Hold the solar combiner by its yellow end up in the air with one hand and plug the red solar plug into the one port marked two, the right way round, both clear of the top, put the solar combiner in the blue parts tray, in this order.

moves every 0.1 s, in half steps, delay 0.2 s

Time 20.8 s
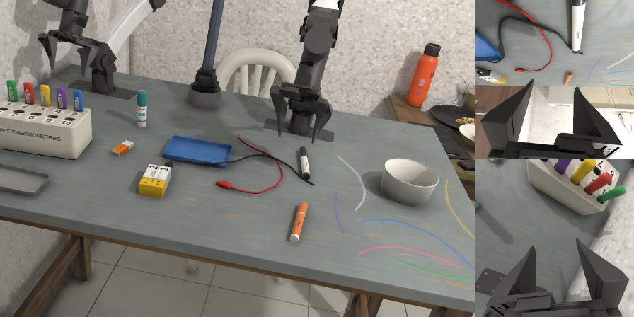C530 R402615521490589455418467453075 L545617472482576437592490462075

hold
R504498498500494500500 L490500493500498500500
R510492498501484501500 L474500484501494501500
R518484492503466506500 L443504470504490504500
R526472486503446508500 L409508454507484507500
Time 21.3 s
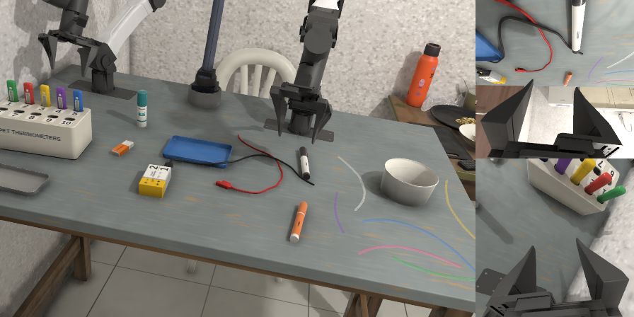C530 R402615521490589456418468453075 L544618472482576438592490461075

R535464483505428513500 L380510442507478510500
R539458481504416517500 L358512433507472510500
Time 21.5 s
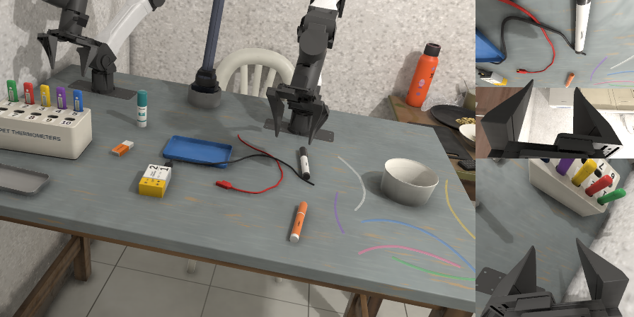C530 R403614520492589456421467448075 L540619471482578440591491461075

R542456481502408518500 L351512431509468508500
R542458484501404520500 L351516434510466507500
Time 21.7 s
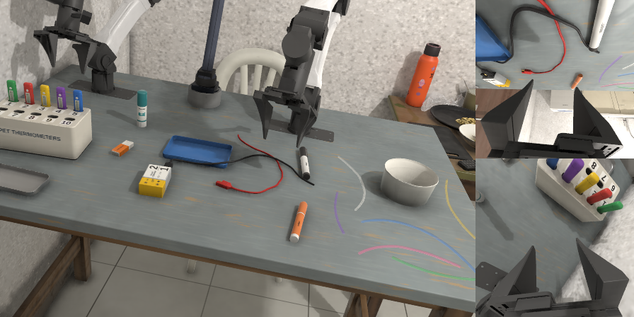C530 R404611518496590456431465436075 L530620467482580443592493461075

R540458485498402520500 L356518438510466504500
R542458487497400519500 L359522444511466502500
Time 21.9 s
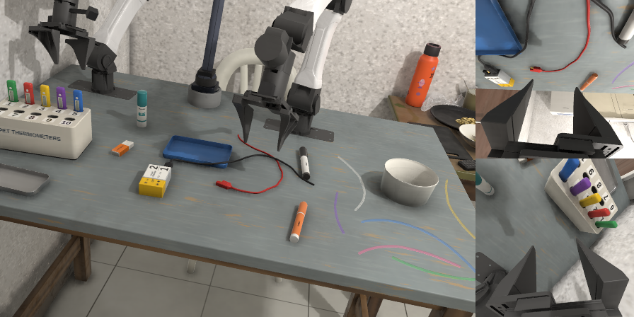C530 R406607516501590456447463423075 L518621462483582445594496465075

R541460488495400520500 L363524448510468501500
R539464487494400519500 L363526448508468500500
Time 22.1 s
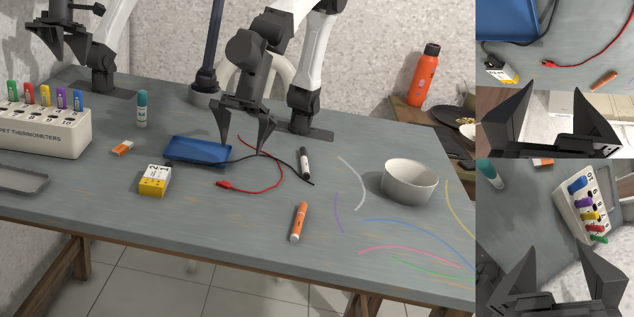C530 R409604514506590457467461414075 L506622457485582445596498470075

R538470488492402517500 L366528451507470498500
R536478490491406516500 L369528453506472497500
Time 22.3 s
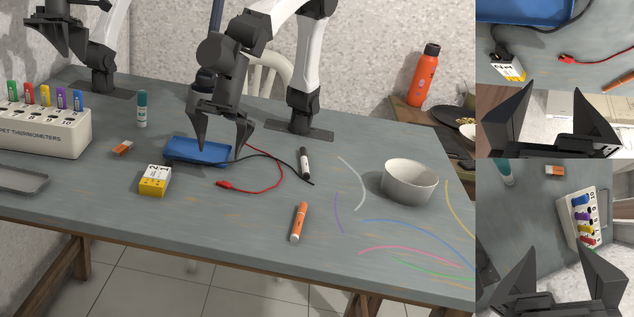C530 R411601512511590458489459410075 L494624452487583446597500476075

R534486493492416514500 L392528464507476495500
R527492497492432512500 L424524476505480494500
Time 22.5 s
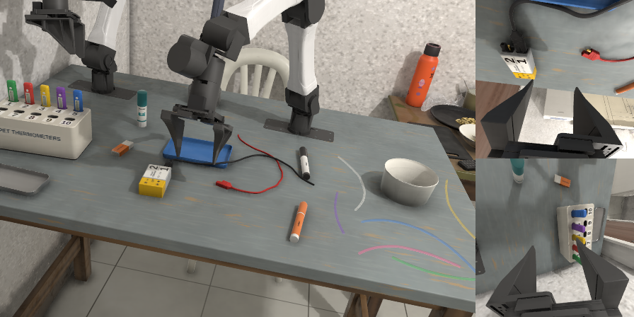C530 R413598510516590459511457410075 L482625447489583446598501481075

R518496501493452507500 L460520490507484493500
hold
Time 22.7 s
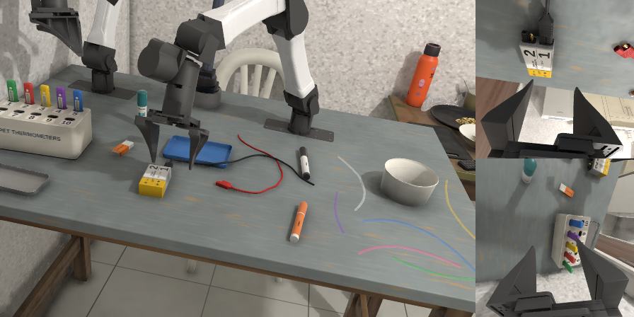C530 R416597509521590461530456415075 L471627443490583446599502485075

L506510505
hold
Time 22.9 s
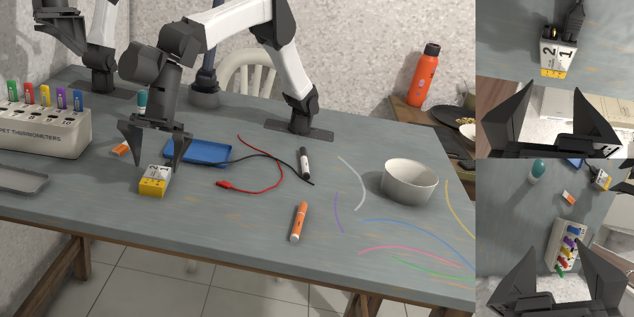C530 R417597509523590462540456420075 L467628442492584446599502488075

hold
L503508500499496499500
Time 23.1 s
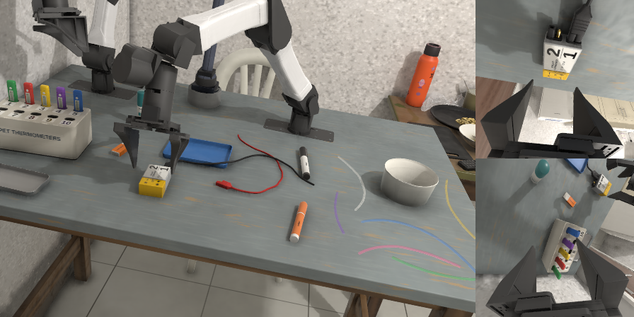C530 R417597509524590462543456421075 L467628442494584447599501490075

L497508494493496505500
L494520492489494506500
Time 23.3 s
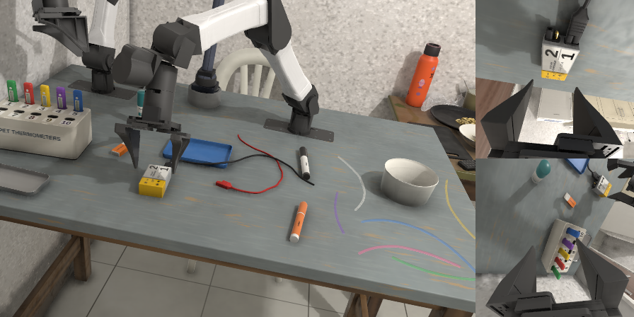C530 R417597509524590462544456422075 L468628443495585447599500490075

L491530486485494511500
L486536479
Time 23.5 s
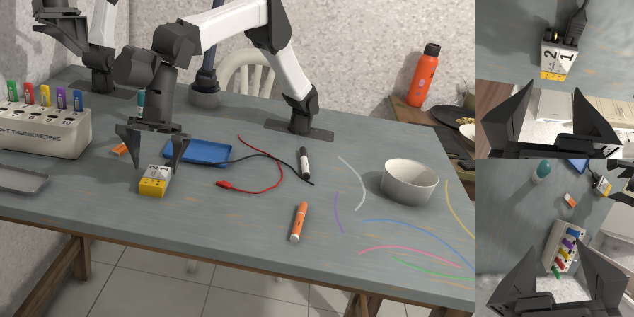C530 R417597509524590462544456422075 L468630443496585448600499490075

L485540475489498509500
L482534472492500509500
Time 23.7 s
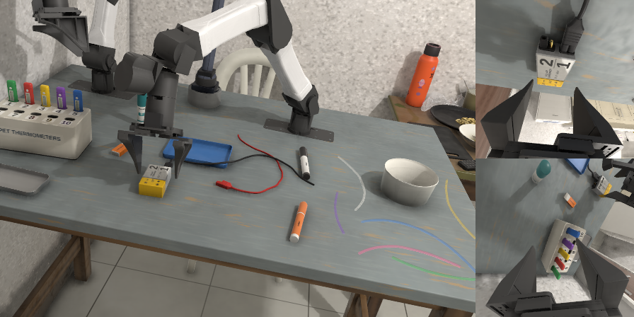C530 R417597509524590462544456422075 L469633444496584446600499491075

L481528477
L487522485
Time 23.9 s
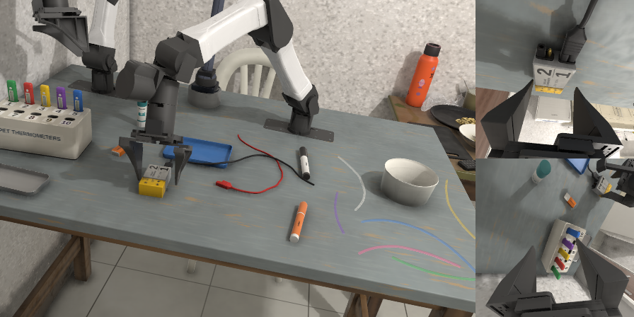C530 R417597509524590462544456422075 L469636443495583445600501492075

hold
hold
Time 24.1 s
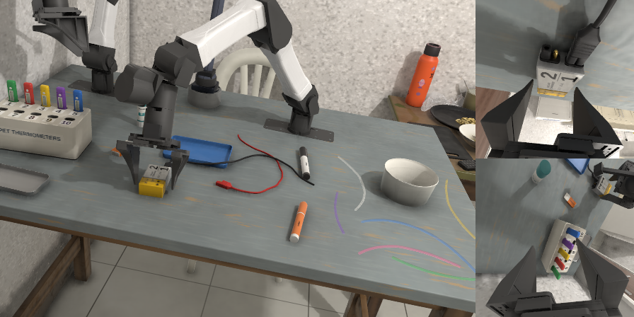C530 R417597509524590462544456422075 L468639441494583444600502492075

hold
L498506496500502500460
